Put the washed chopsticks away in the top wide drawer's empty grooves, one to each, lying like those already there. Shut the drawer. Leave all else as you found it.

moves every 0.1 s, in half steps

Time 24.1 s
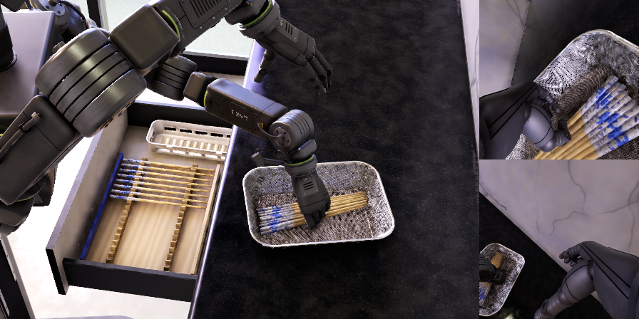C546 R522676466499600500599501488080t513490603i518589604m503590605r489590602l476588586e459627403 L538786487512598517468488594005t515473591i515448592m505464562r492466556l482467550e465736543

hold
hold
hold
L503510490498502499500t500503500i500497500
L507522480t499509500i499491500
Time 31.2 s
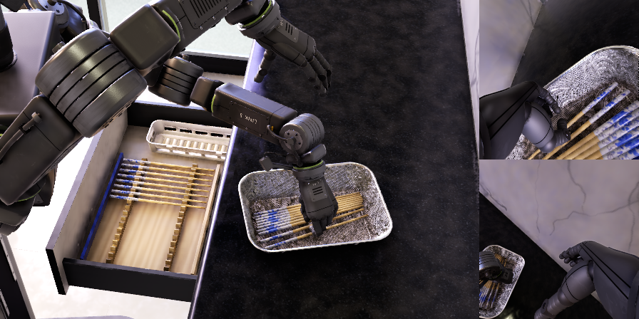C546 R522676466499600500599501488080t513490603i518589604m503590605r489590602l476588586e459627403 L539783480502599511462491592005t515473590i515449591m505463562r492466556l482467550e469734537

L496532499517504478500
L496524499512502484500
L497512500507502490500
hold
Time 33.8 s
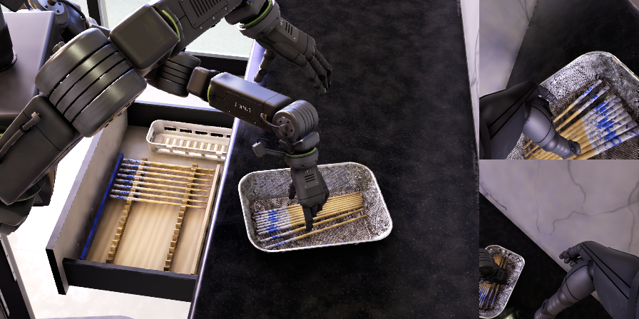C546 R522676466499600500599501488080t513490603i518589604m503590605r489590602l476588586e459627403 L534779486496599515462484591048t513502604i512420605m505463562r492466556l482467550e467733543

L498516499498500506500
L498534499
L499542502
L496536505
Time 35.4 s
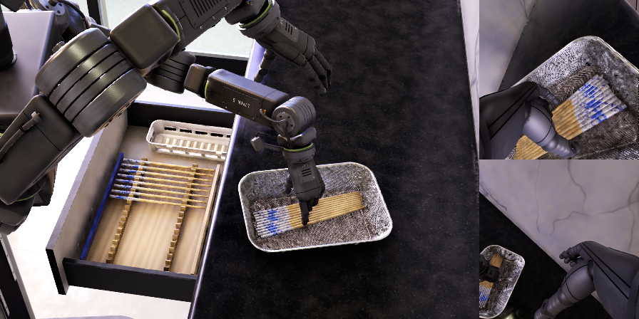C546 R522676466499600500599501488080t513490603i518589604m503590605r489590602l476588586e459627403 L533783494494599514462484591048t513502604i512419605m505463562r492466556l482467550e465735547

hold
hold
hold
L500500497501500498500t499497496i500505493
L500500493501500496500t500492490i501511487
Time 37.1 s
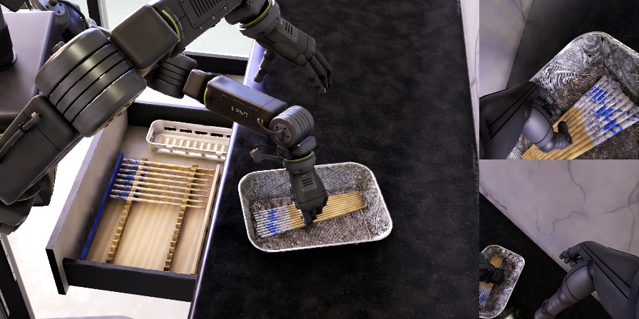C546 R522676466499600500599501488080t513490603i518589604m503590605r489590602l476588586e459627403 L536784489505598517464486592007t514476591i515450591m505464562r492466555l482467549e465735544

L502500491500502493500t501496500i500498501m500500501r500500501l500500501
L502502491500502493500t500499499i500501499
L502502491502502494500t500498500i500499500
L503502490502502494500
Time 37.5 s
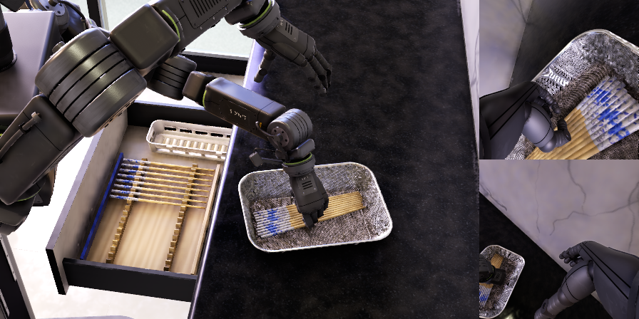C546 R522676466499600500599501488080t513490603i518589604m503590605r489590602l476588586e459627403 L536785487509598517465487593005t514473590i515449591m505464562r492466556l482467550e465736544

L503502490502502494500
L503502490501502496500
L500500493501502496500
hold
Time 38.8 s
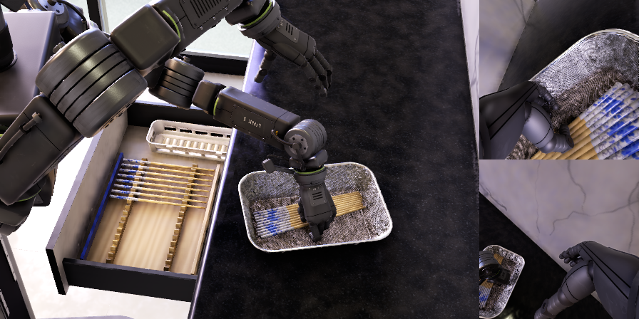C546 R522676466499600500599501488080t513490603i518589604m503590605r489590602l476588586e459627403 L538789483496599512467487593017t514481591i514440592m505464562r492466556l482467550e469734535

L497510498
L497510500
L497510500
L497508500
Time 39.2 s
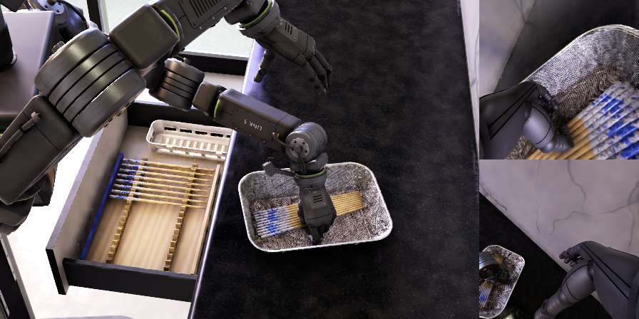C546 R521676466499600500599501488080t513490603i518589604m503590605r489590602l476588586e459627403 L538791483495599512466487593016t514480590i514440592m505464562r492466556l482467550e470734533

L497506500
hold
Lt500501501
Lt500502501
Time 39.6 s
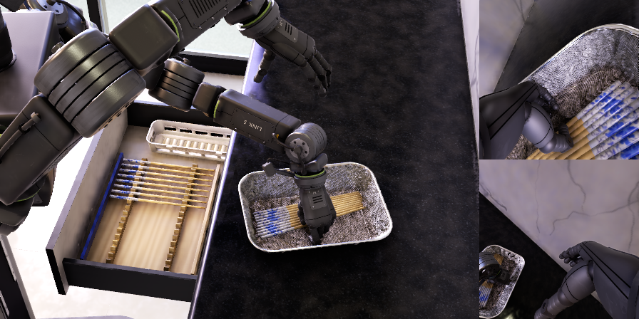C546 R521676466499600500599501488080t513490603i518589604m503590605r489590602l476588586e459627403 L538791482496599512467487593016t514480590i514440591m505464562r492466556l482467550e470734533

hold
hold
hold
L498504499t500496501i500505500
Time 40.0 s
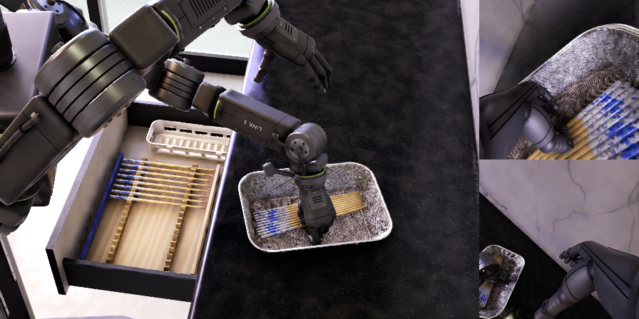C546 R521676466499600500599501488080t513490603i518589604m503590605r489590602l476588586e459627403 L538791482496599512467487593017t514481590i514440591m505464562r492466556l482467550e470734533

L498504496
L498504493
Lt500498501i500505500
L496504495
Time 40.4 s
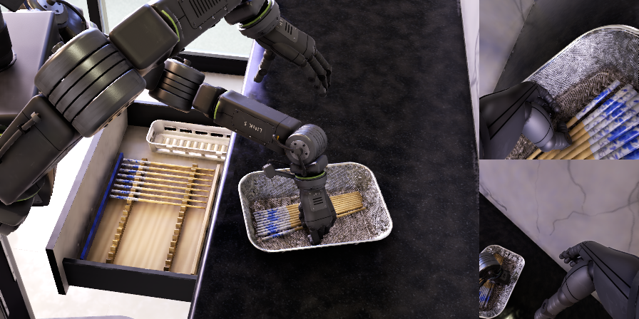C546 R521676466499600500599501488080t513490603i518589604m503590605r489590602l476588586e459627403 L538791481495599512467487593009t514476589i515446592m505464562r492466556l482467550e470734532

L498504496503500500500t501499501i500503500
L498504496t501498501i500501500
hold
Lt501500501i500502500
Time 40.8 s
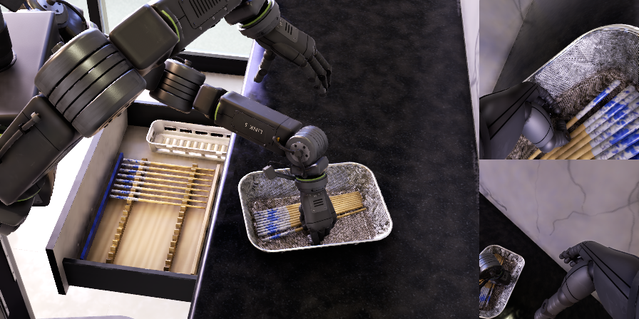C546 R521676466499600500599501488080t513490603i518589604m503590605r489590602l476588586e459627403 L539791481496599514467486593005t514473589i515449591m505464562r492466556l482467550e470734531

Lt501498500i501504499m500500498r500500497l500500498
Lm500500497l501500498
Lt500500501i499497501m500500501r500500501l501500500
Lt500501502m500500502r500500502l500500501
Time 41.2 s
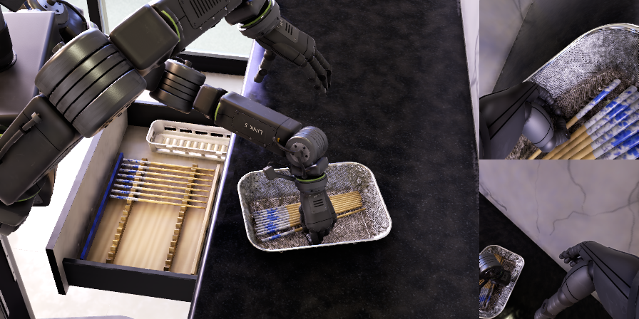C546 R522676466499600500599501488080t513490603i518589604m503590605r489590602l476588586e459627403 L539792481496599513467486593002t514472589i515451590m505464561r492466554l483467549e470734531

Li499494502
L496496502t500502502i499495502
L496488502501500498500
L495484506503498490500
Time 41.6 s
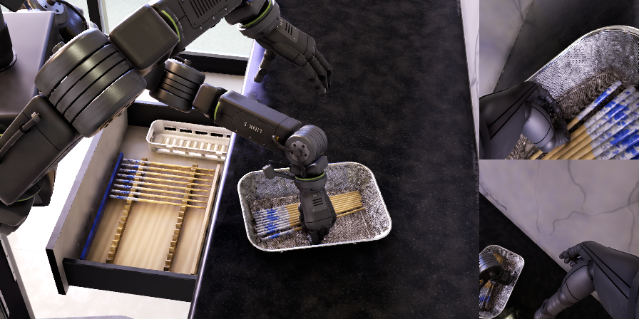C546 R522676466499600500599501488080t513490603i518589604m503590605r489590602l476588586e459627403 L538791481496599514467486593006t514473591i515446592m505464562r492466555l482467550e470734532

L493484512507496478500i500499500
L492492514506496472500i500502499
L492502511505498476500t500499499
L494508508500500483500
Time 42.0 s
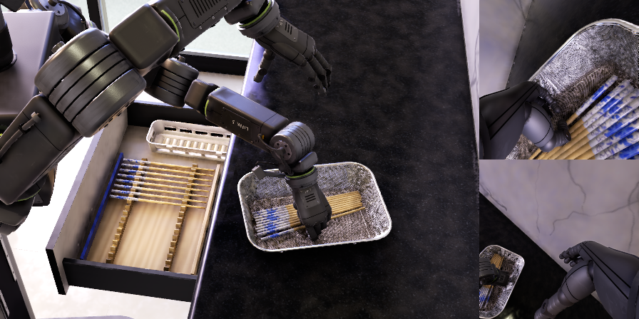C546 R521676466499600500599501488080t513490603i518589604m503590605r489590602l476588586e459627403 L538790483510598517463488592006t514473591i515447592m505464562r492466555l482467550e466736539

L498510503496500489500i500501500
L500508497493500500500
L500504487490498513500
L500502480489498522500t500501501
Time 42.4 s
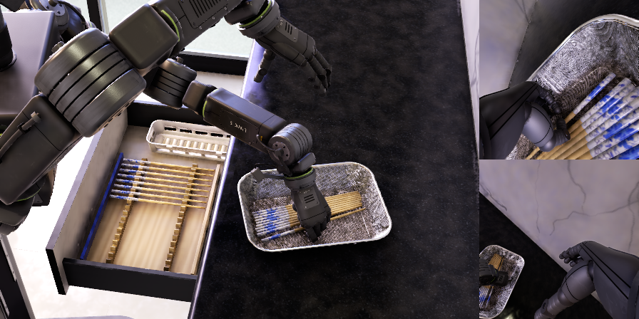C546 R521676466499600500599501488080t513490603i518589604m503590605r489590602l476588586e459627403 L538791482508599513462491592004t514472589i515448592m505464562r492466555l482467550e465737539

L502502477488498526500
L502502481492498521500
L498502489495498514500t501502502
L498500496
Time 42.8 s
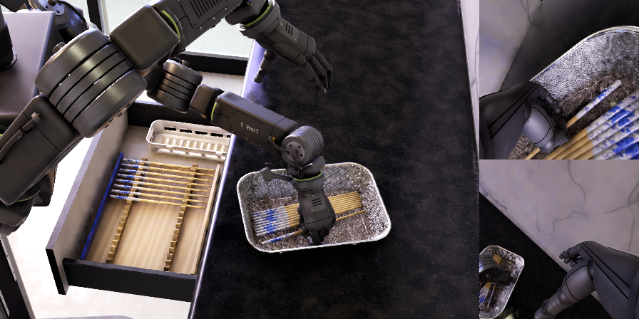C546 R522676466499600500599501488080t513490603i518589604m503590605r489590602l476588586e459627403 L538791479497600508462491592004t514472590i515448592m505464562r492466555l482467550e469735534

hold
hold
hold
L496494499501500498500
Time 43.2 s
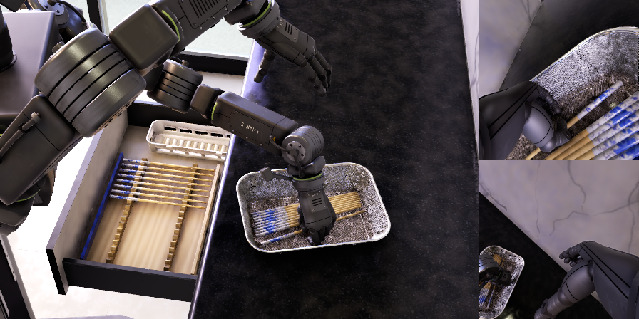C546 R522676466499600500599501488080t513490603i518589604m503590605r489590602l476588586e459627403 L538791479497600508462491592005t515473590i515448592m505464562r492466555l482467550e469735533

L496486502504500495500
L492484507510502487500
L492488511514502478500
L492500511515502476500t500499499
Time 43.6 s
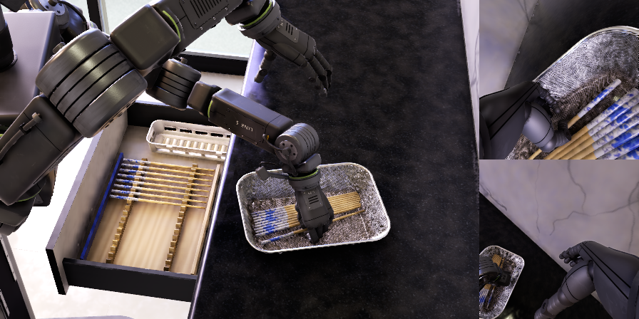C546 R522676466499600500599501488080t513490603i518589604m503590605r489590602l476588586e459627403 L538789481505599514462489592006t515474591i515448592m505464562r492466555l482467550e467736536

L491508508512502481500
L495510504504502488500
L496510502496500495500
L499506494491498506500
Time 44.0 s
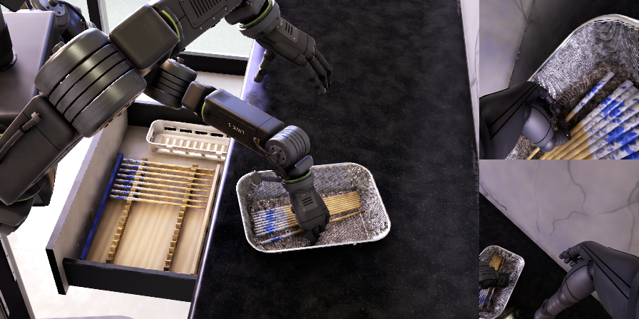C546 R522676466499600500599501488080t513490603i518589604m503590605r489590602l476588586e459627403 L537791482512598516462490592005t515473590i515448592m505464562r492466555l482467550e465738539

L500504490488498516500
L501500486488498523500
L501498486489498524500
L500498490492498517500
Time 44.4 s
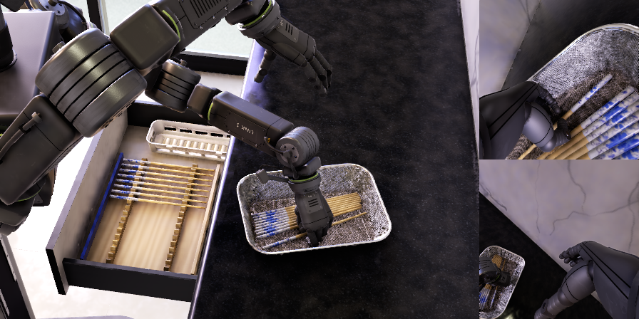C546 R522676466499600500599501488080t513490603i518589604m503590605r489590602l476588586e459627403 L537791479499600509462491592005t515473590i515448592m505464562r492466555l482467550e467736535

hold
hold
hold
hold
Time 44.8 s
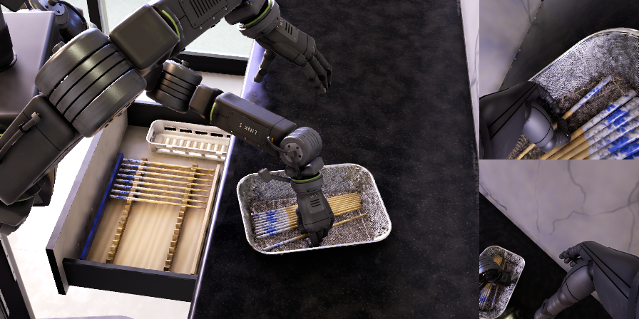C546 R522676466499600500599501488080t513490603i518589604m503590605r489590602l476588586e459627403 L538791479497600508462492592005t515473590i515448592m505464562r492466555l482467550e468736534

L498502503492496497500t500498500i501504500
L498506506485494494500t500496500i501505500
L498506509485494494500i501505500
Lt500497500i500505500
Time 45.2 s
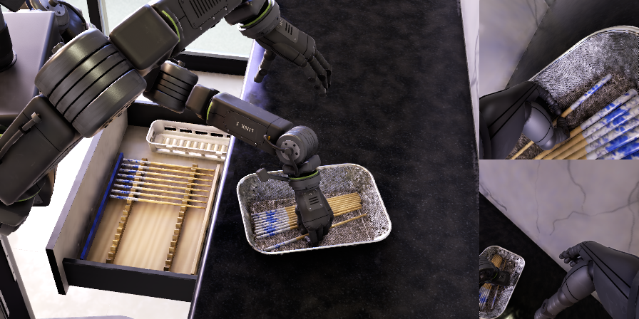C546 R521676466499600500599501488080t513490603i518589604m503590605r489590602l476588586e459627403 L538791479500600501459499591000t515469590i516453592m505464562r492466555l482467550e466737536

Lt499497501i500505500
hold
L498498499t500500499i501502498
L497490500t501497497i501504497m500500498r500500498l500500499
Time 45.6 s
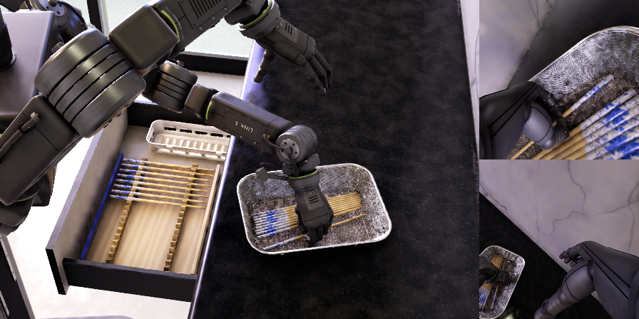C546 R522676466499600500599501488080t513490603i518589604m503590605r489590602l476588586e459627403 L538791480500600501459499591000t515469591i516455592m505464562r492466555l482467550e466738536

L497478500m500500497l501500498
L497464500498500499500t501495498i501505498r500500497
L497452500t500495498m500500497l501500498
L496446499m500500497r500500498l500500498
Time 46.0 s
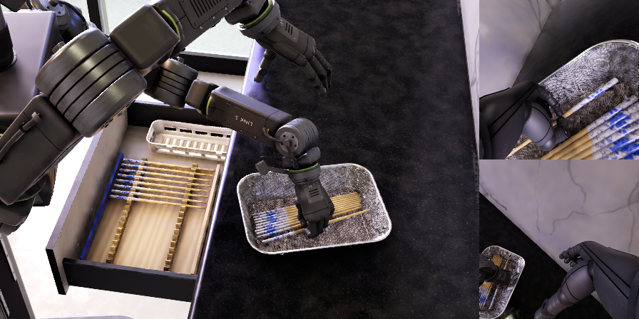C546 R522676466499600500599501488080t513490603i518589604m503590605r489590602l476588586e459627403 L538786480500600500459500591000t515469590i517455592m506463559r492466552l483467547e466737538

L497458498r500500498l500500498
L498478499m500500497r500500498l500500498
hold
Lm500500497r500500498l500499498
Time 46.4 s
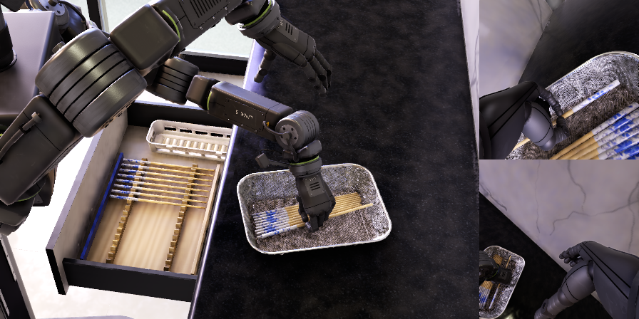C546 R522676466499600500599501488080t513490603i518589604m503590605r489590602l476588586e459627403 L538782480500600500459500591000t515469590i517455592m506463555r492466550l482467545e466736540

L497498500
L497494500
L492474504t501495497m500499499r499499499l500499499
L486450509
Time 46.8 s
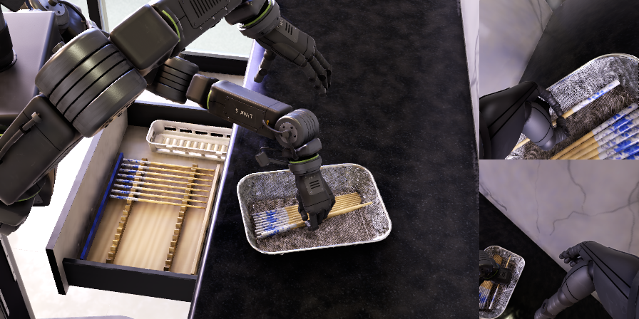C546 R522676466499600500599501488080t513490603i518589604m503590605r489590602l476588586e459627403 L537780480500600500459500591000t515469590i517455592m506463554r492466549l482466544e466736540

L468430523500502500500
L446424539
L419444559502504501500t501495498r500499499
L398472576
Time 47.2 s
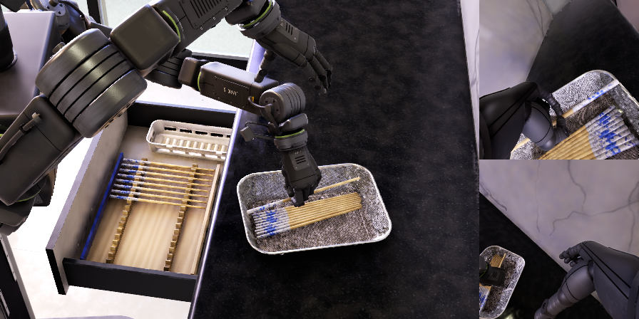C546 R522676466499600500599501488080t513490603i518589604m503590605r489590602l476588586e459627403 L528769487501600500460500592000t515469590i517455592m506462553r491465548l482465543e463735551

L384494588502504501500
L379502592500504503500
L377508591502506504500
L377512591502506504500
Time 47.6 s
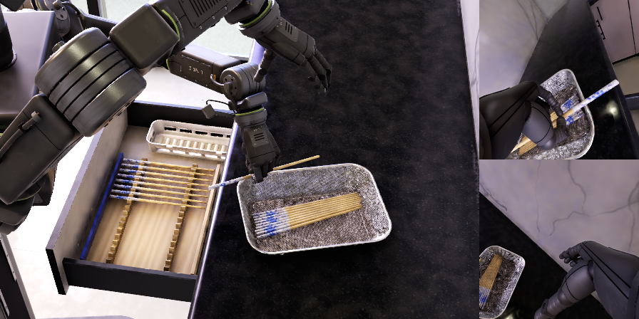C546 R521676466499600500599501488080t513490603i518589604m503590605r489590602l476588586e459627403 L508769502500600501462499593000t515469590i517455592m506462553r491465548l482465543e447735569

L379518589503506502500
L379524589
L380530587503506502500
L380536587502506504500e395412577
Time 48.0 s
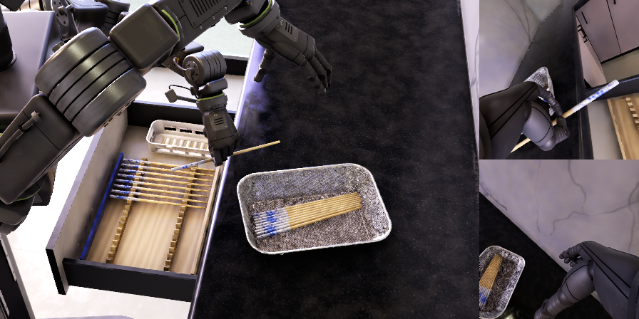C546 R521676466499600500599501488080t513490603i518589604m503590605r489590602l476588586e459627403 L488773518500600502465498593000t515469590i517455592m506462553r491465548l482465543e427728585

L381540589502508504500e406390569
L383540587
L384542585502506501500
L389548582503506502500
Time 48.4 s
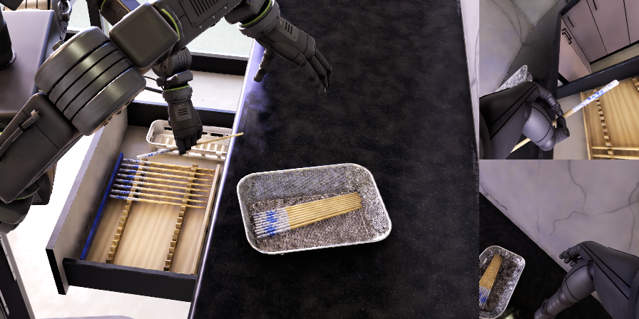C546 R521676466499600500599501488080t513490603i518589604m503590605r489590602l476588586e459627403 L468780533499600503468497595000t515469590i517455592m506462553r491465548l482465543e412707596

L395562577504506501500
L406576569503506502500
L421582559
L437582548502504501500
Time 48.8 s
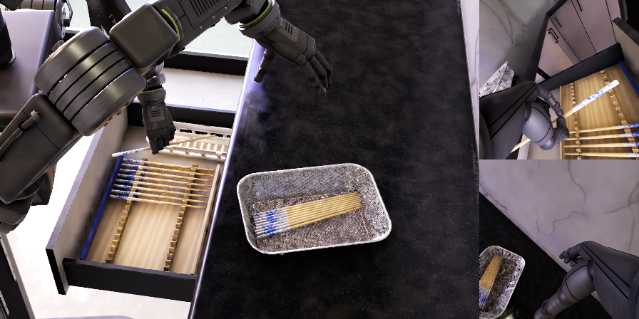C546 R522676466499600500599501488080t513490603i518589604m503590605r489590602l476588586e459627403 L453793544499600504471496596000t515469590i517455592m506462553r491465548l482465543e409695598

L455570534503504500500
L466554522
L479532512
hold
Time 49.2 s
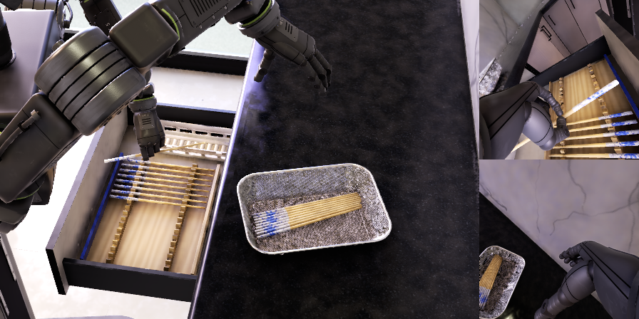C546 R522676466499600500599501488080t513490603i518589604m503590605r489590602l476588586e459627403 L448802549499600505472495596000t515469590i517455592m506462553r491465548l482465543e407699597

hold
L498498499
hold
L498500499500502500500
L498514493500508500500t502495497
L497532488500518500500
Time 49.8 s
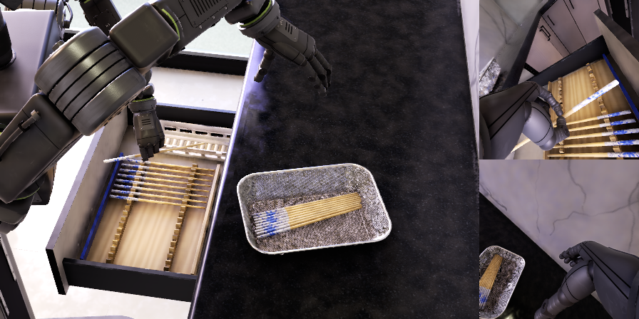C546 R522676466499600500599501488080t513490603i518589604m503590605r489590602l476588586e459627403 L447803549499600505474495596000t515469590i517455592m506462553r491465548l482465543e407700597

L496556479500530500500
L495576474502540501500
L494588468502546501500
L495590466501546498500
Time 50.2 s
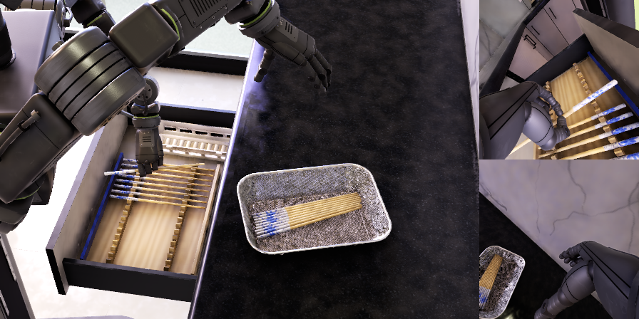C546 R522676466499600500599501488080t513490603i518589604m503590605r489590602l476588586e459627403 L447815545499600505494495600000t516469590i517455592m506462553r491465548l482465543e407715593

L494578471501540498500
L494560478501532498500
L495534486
hold
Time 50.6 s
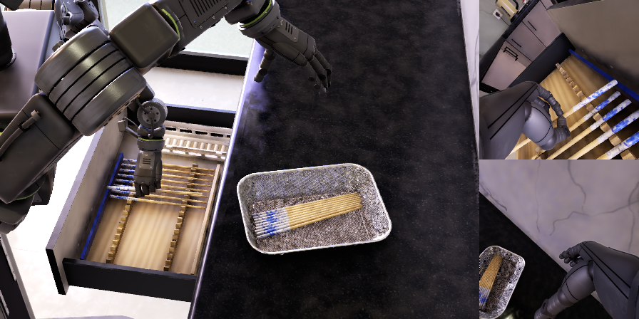C546 R522676466499600500599501488080t513490603i518589604m503590605r489590602l476588586e459627403 L446826541501600505514495599000t516469590i517455592m506462553r491465548l482465543e408728587

hold
hold
L500514490501498508500
L500528483504494515500
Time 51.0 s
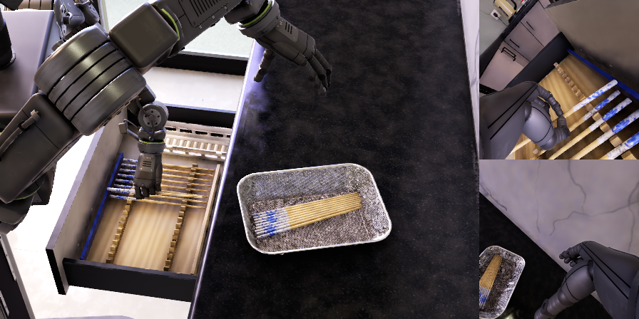C546 R521676466499600500599501488080t513490603i518589604m503590605r489590602l476588586e459627403 L446828540499600505515495599000t516469590i517455592m506462553r491465548l482465543e409729586

L501538478502494517500
L499534482502494514500
L500528487501496508500
L499522492
